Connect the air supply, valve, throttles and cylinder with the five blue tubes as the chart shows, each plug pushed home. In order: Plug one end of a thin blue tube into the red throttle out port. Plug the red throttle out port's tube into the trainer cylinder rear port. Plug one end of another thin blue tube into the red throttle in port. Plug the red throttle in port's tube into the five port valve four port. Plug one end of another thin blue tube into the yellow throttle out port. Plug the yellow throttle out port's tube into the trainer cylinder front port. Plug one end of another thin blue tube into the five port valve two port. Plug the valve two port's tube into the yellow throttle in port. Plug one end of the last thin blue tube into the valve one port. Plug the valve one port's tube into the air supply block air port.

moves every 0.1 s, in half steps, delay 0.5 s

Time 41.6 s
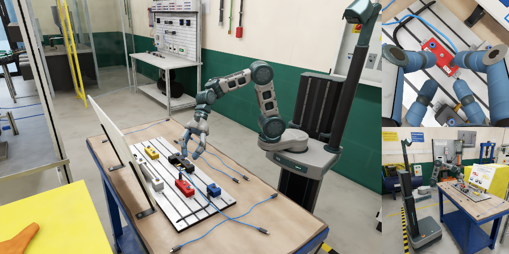C525 R500633470476572435425528560039t500471658i530500658m500529657r471500658e578564525

R543488449501444528500
R547490445499444528500
R552492441497442526500
R554496439497442526500
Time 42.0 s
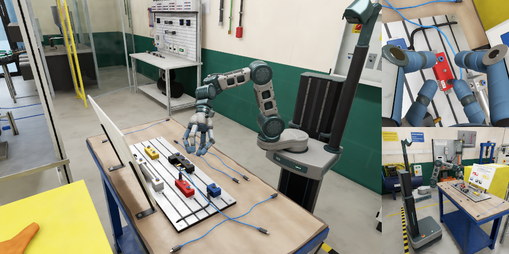C525 R506628463485571431405509530039t500471658i530500658m500529657r471500658e576564525

R556504435495444526500
R560508434493442524500
R558516435491442524500
R556526437491442522500
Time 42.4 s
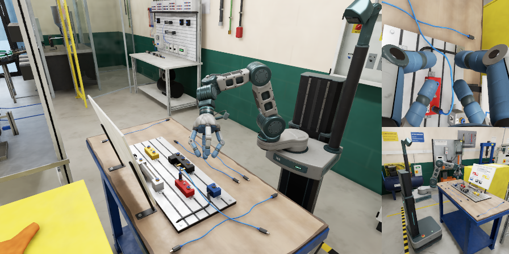C525 R516625452500570428402488488039t500471658i530500658m500529657r471500658e573565523

R558540439489442520500
R558556443490442518500
R555572449488442516500
R553584455488444514500
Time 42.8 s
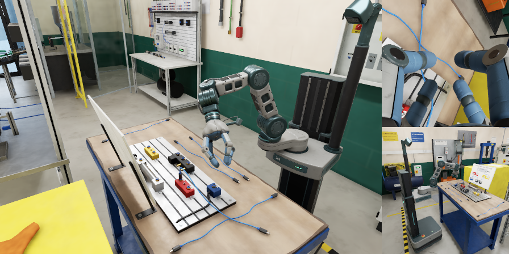C525 R529627438518568429420469449039t500471658i530500658m500529657r471500658e569568516

R545590463490452510500
R535588471490462506500
R524574483492472504500
R516556490494480502500
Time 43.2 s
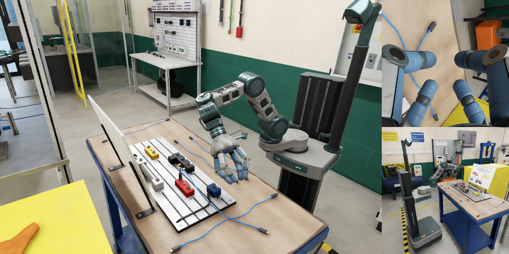C525 R544641425541566438458453422039t500471658i530500658m500529657r471500658e561575505

R508530494498490502500
hold
hold
hold
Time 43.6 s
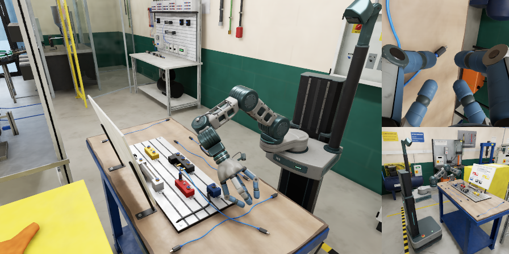C525 R551657420554565446480447418039t500471658i530500658m500529657r471500658e553587496

R500500500
hold
R508500486500498500500
R521504463500494500500
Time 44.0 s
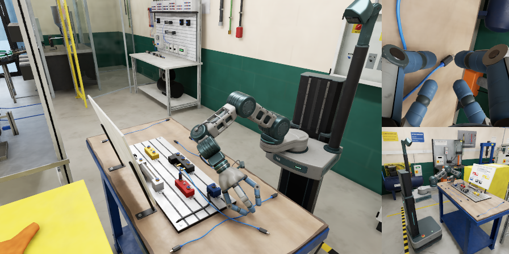C525 R552661419556564447485446417039t500471658i530500658m500529657r471500658e552590494

R534512443500492500500
R536520435500490500500
R529526445500492500500
R521530463
R511528480t500503499i496500499m500497499r504500499
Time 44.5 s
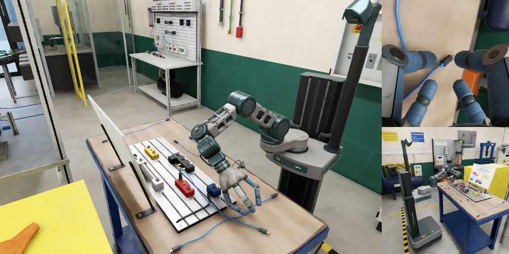C525 R553661417556564448485446417039t500471658i530500658m500529657r471500658e553591491

R502520494t500506498i491500497m500492497r508500497
R498514500t500502499i498500499m500499499r502500499
R498510502t500503499i495500498m500495498r505500498
R498508502t500502500i496500499m500496499r504500499
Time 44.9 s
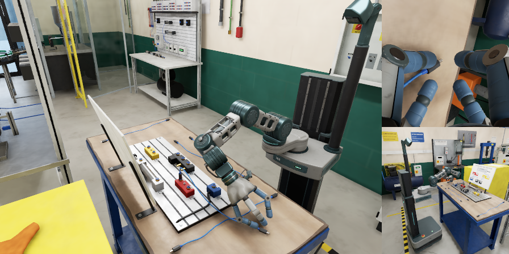C525 R560665405559565452491446416039t500471658i530500658m500529657r471500658e554598481

R498512502
Ri496500499
R498510500t500500501m500498500r502500500
Rm500498500
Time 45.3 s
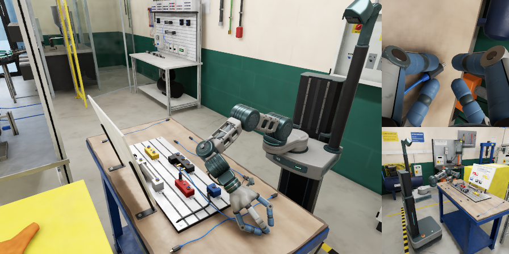C525 R561669404559564452490446416030t500476656i525500656m500525656r476500655e554600480

Ri499500500r502500500
hold
hold
R498506500t500502499i495500498m500495498r506500498
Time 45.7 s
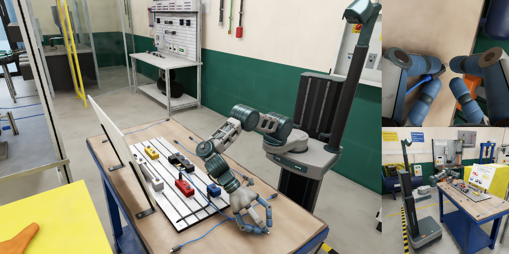C525 R560670404559564451491446417022t500480655i520500655m500521655r479500655e553600480

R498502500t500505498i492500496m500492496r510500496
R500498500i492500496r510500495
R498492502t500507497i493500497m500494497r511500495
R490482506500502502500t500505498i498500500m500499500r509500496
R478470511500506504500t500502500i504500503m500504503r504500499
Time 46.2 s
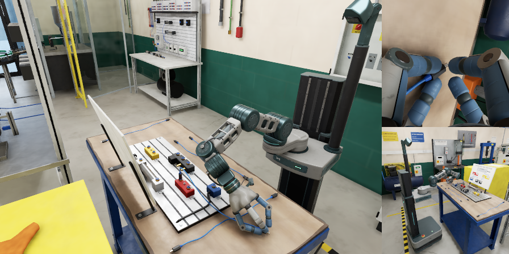C525 R560670404559565452490446416018t500480655i517500654m500517654r480500655e553600481

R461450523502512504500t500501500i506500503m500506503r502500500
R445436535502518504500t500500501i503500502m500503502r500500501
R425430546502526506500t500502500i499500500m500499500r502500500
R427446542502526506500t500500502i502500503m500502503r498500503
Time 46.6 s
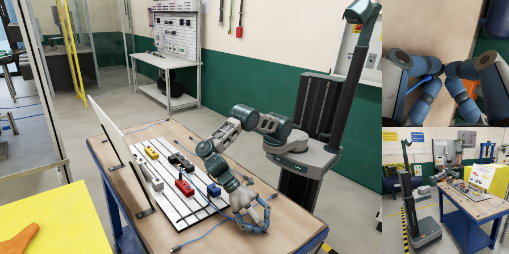C525 R559668404558565451490446416013t500480655i511500652m500512651r480500655e554599481

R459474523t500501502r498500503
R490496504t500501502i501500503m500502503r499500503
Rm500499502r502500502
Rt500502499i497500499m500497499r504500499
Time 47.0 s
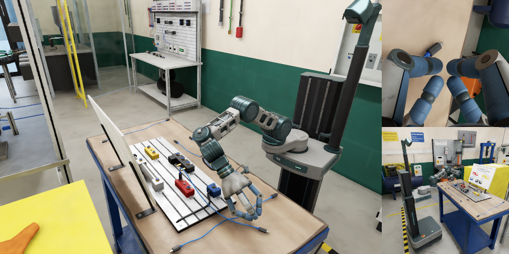C525 R548656411549568445481447418014t500483655i515500654m500516654r484500654e554590490

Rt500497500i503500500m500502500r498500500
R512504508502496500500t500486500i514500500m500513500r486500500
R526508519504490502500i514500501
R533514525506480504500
